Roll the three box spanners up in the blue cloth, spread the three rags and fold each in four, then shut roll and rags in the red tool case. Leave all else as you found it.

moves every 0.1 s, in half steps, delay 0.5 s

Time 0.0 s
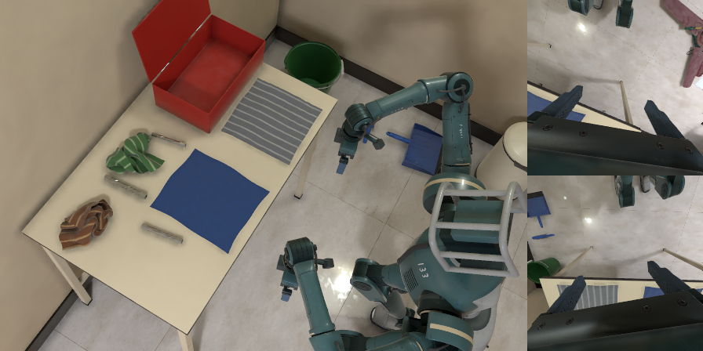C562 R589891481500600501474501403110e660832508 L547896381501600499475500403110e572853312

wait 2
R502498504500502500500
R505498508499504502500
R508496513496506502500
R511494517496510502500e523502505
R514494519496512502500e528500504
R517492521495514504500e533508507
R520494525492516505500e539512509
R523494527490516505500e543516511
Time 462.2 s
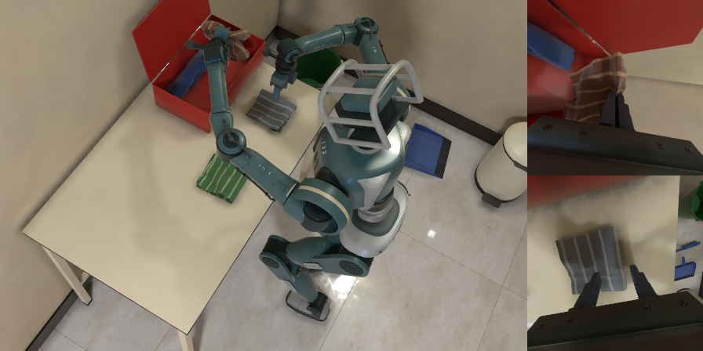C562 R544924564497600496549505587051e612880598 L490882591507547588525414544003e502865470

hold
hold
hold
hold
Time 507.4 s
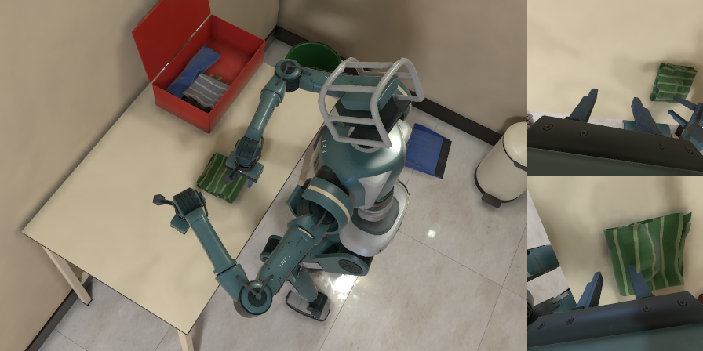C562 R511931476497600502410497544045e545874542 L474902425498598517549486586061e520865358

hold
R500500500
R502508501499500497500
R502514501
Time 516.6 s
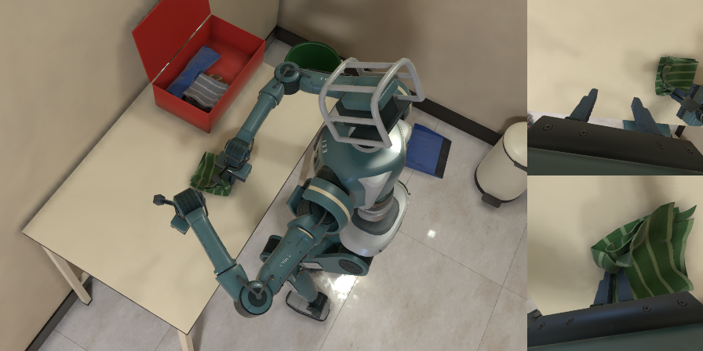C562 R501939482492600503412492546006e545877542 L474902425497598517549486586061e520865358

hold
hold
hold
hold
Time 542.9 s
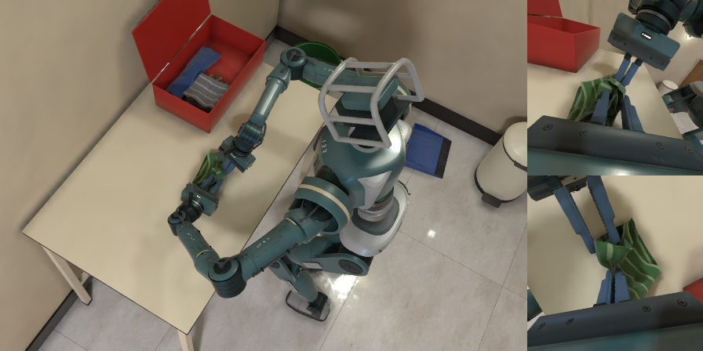C562 R497927484468594490428482567003e550874555 L493921471547525585587500451022e503869373

L477488459497500501500
L473486454496500502511
L472486448
L472486451496500502500
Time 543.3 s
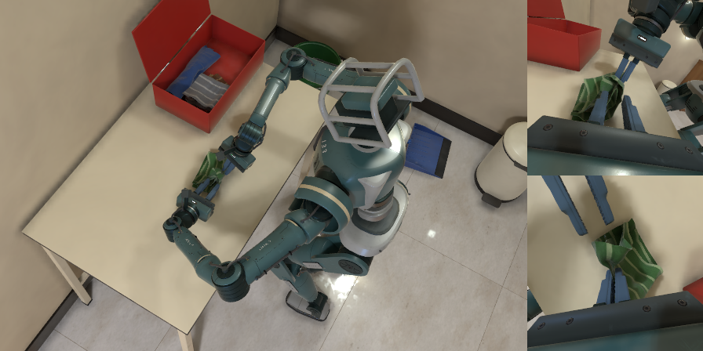C562 R497927484468594490428482567003e550874555 L490920466547525585587500451026e506869370

L482492469
hold
L500500500
hold
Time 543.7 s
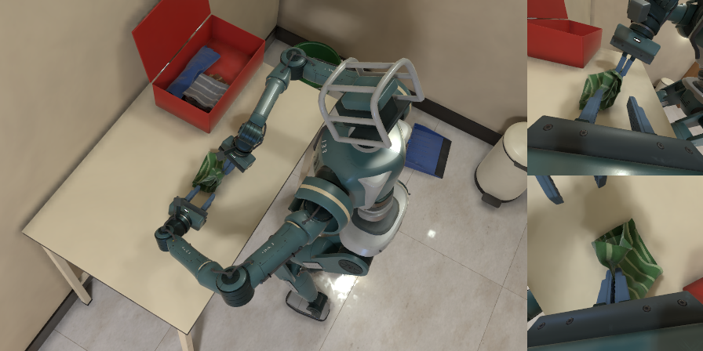C562 R497927484468594490428482567003e550874555 L484917456547526584587500451045e509868367

R500498500
R496484502502498497500
R491470506504496491500
R491464506505494489500
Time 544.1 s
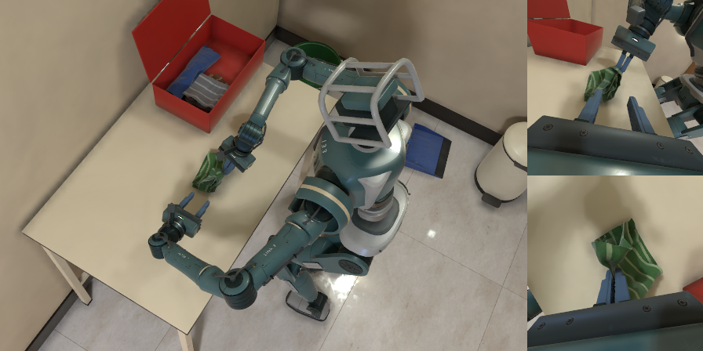C562 R497927484468594490428482567003e550874555 L481915450547528584587500451045e510868365

R491464506505494489500
R493462507505496489500
R493460510506496487500
R495458511507498486500
R498458511505500484500
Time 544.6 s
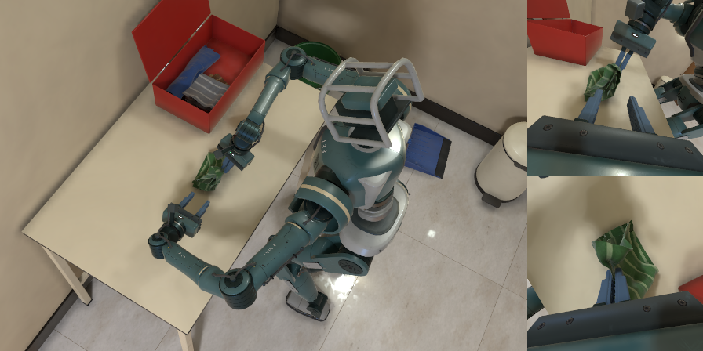C562 R496923485471595491427484566003e549872554 L481915451547528584587500451045e510868365

R498456513505502484500
R498454513505502484500
R500452512507502483500
R502456511505502484500
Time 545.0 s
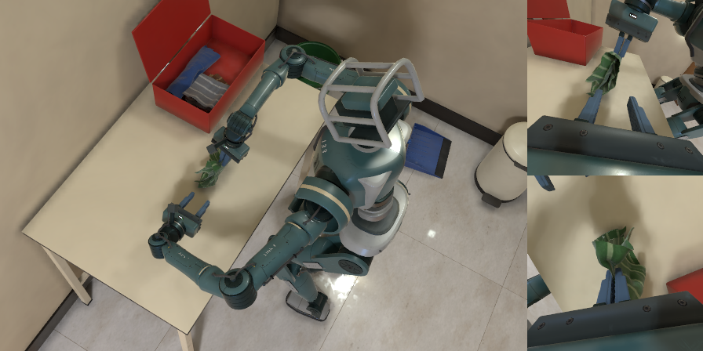C562 R495914487480598494423488562003e548866551 L481915451547528584587500451045e510868365

R500474507504502491500
R501492503
hold
hold
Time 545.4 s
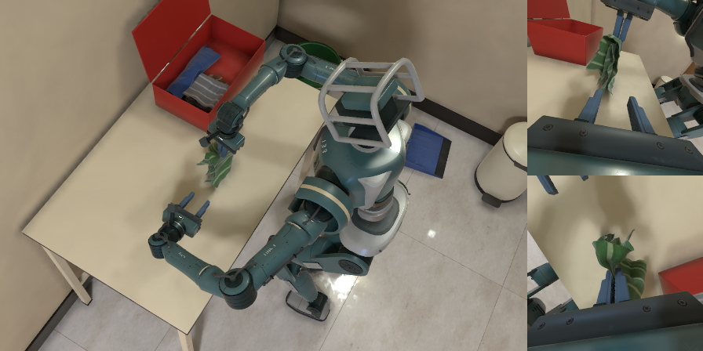C562 R494904489492600497422495563003e546860546 L481915451547528584587500451045e510868365

hold
hold
hold
hold
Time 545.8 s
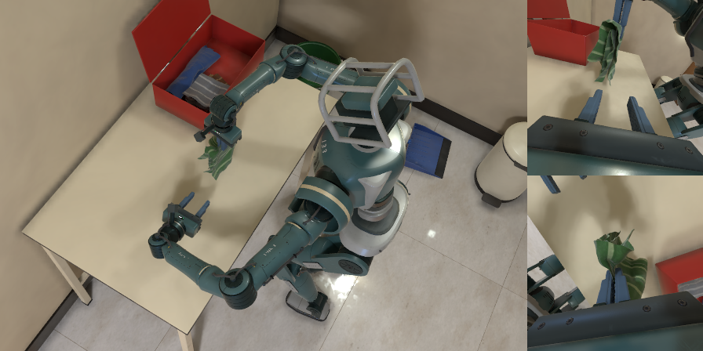C562 R495898491500600500423500563003e546856543 L481915451547528584587500451045e510868365

hold
hold
hold
hold
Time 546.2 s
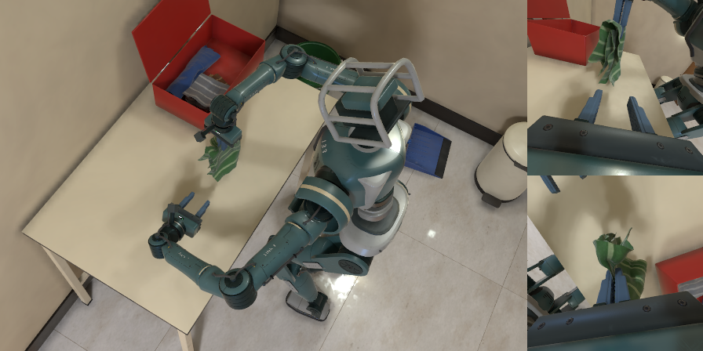C562 R495898491500600500423500564003e546856543 L481915451547528584587500451045e510868365

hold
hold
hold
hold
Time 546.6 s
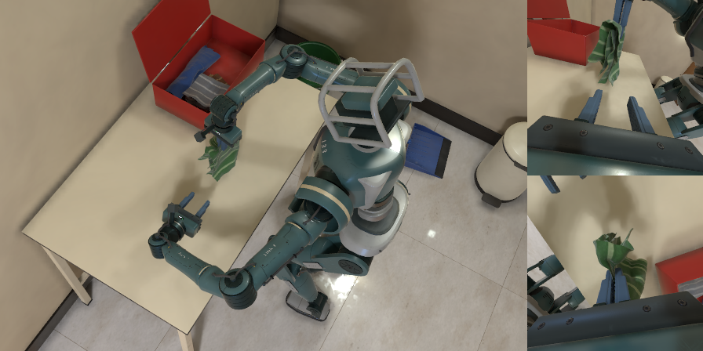C562 R495898491500600500423500564003e546856543 L481915451547528584587500451045e510868365

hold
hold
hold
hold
